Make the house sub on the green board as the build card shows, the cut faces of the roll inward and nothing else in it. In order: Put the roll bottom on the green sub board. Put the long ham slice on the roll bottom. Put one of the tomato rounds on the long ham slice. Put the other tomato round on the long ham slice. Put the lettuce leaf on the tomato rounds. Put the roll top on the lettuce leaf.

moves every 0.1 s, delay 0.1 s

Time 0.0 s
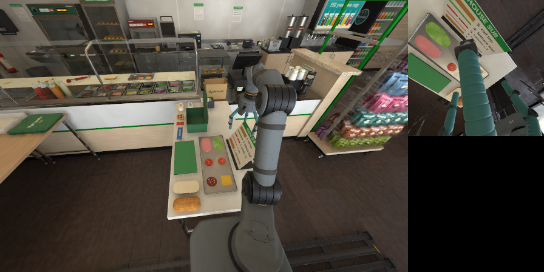C544 R557630400500600500599500511128e554553341

hold
R494504495500499500500
R483509488500498500500
R472514481500496499500
R463519475500494499497
R459522472500494500500
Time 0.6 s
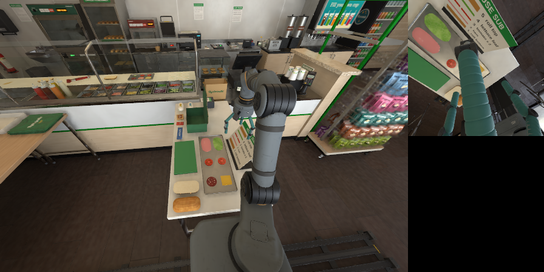C544 R546636392500600500599500517128e548550335

R459522471500494500496
R460522471499494501500
R459523472499493501500
R459524472499494500500
R460525472500494500500
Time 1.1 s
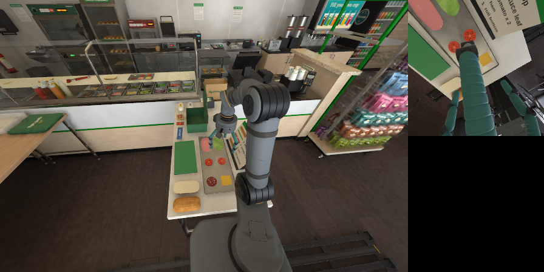C544 R524649377501600500596499528124e538547327

R461527473500494501500
R462528473500494501496
R463529474499493501500
R463530474499493501496
R463532475500494500500
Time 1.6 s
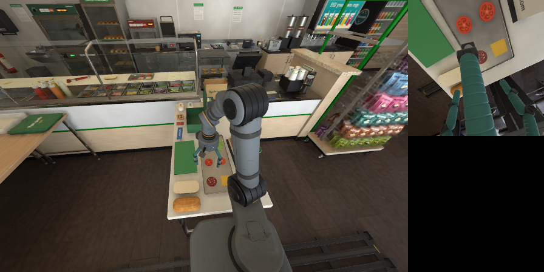C544 R504665362500600500592500539119e524548328

R464533475500494500500
R465534475500494501500
R466534476500494501497
R467535477500493501500
R467536477500493501500
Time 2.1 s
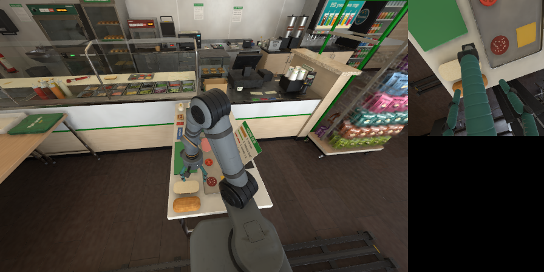C544 R485684349501600500587499549116e501556333

R471532480500495501500
R478524485500496501500
R487514491500497501500
R495506497
hold
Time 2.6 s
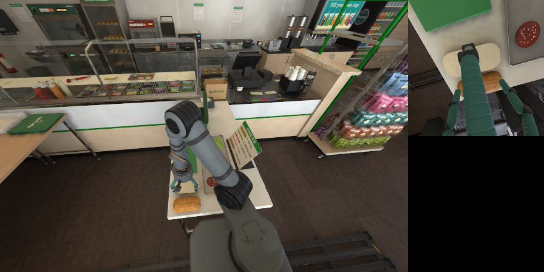C544 R475695342501600500583500555116e487564334

hold
R500501500
R499511501
R498521503
R498526503
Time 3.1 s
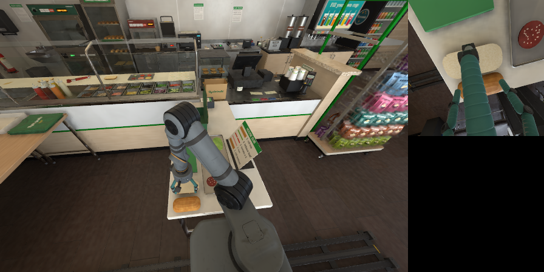C544 R475700343500600500583500555116e484568336

R499525502
R500522500
R500517500501500501487
R500509500
R500501500500500500474
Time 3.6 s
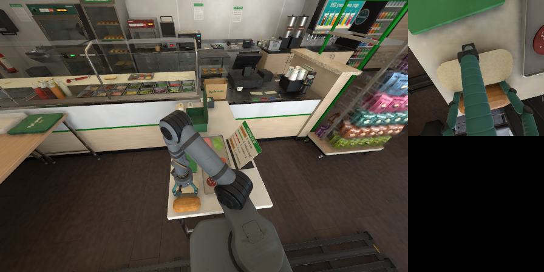C544 R474710343500600500583500555116e479577340

R500496500
R500495500
hold
hold
R500500500500501500490
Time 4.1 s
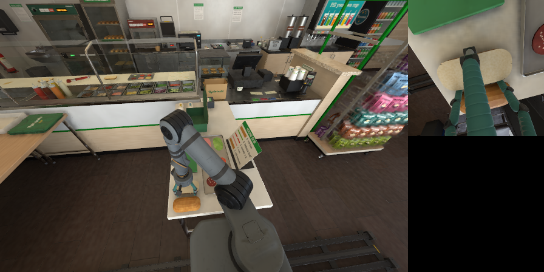C544 R474708343500600500583500555097e479576340

R500500500500501500490
R500500500500500500490
R500500500500499500490
hold
R500501500500500500497
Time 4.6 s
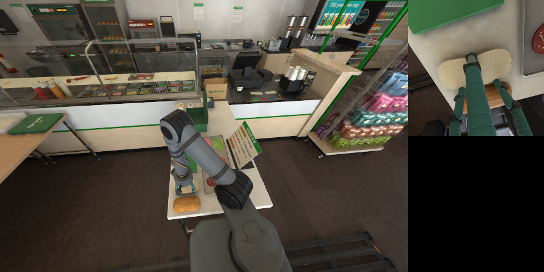C544 R474708343500600500583500555084e479576340

hold
hold
R500498500
R500487500
R500476500
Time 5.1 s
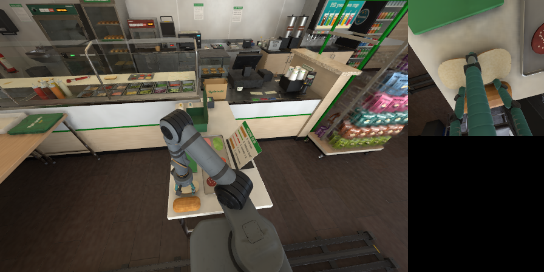C544 R475706343500600500584500555081e481574339

R500472500
R500474500
R500484500
hold
hold
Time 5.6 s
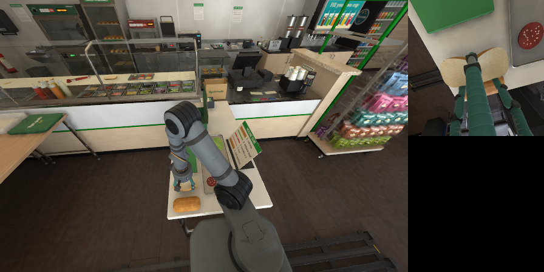C544 R474696343500600500584500555081e486565335

hold
hold
R499498510500493500500
R498495520500486500500
R499495526500483500500
